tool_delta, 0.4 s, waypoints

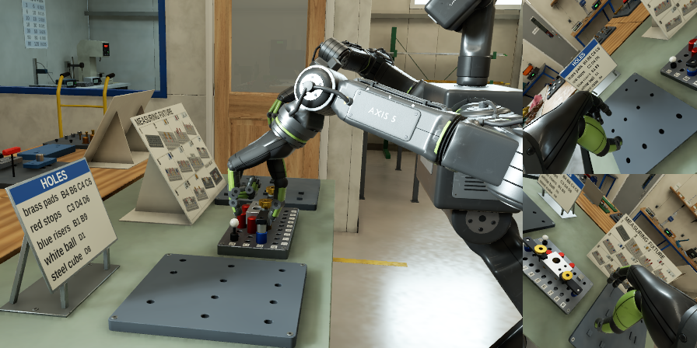R 84 186 1341, 0 100 0, -100 0 -7, 70, tips 15 4 124, 24 90 125, 6 89 125, -10 40 66, -22 39 59. L -5 243 797, 0 100 0, 95 0 -32, 28, tips 15 -17 124, 15 -77 125, 6 -43 75, -10 -40 66, -22 -39 60. Base. Camera 399, 0 22 97, 100 -2 0

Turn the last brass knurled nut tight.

R483493492500500485501t500499500m500500500r500500500l501500499 L500500500500500500500t500500500i500499500m500500500r500500500l500500500 B500500500
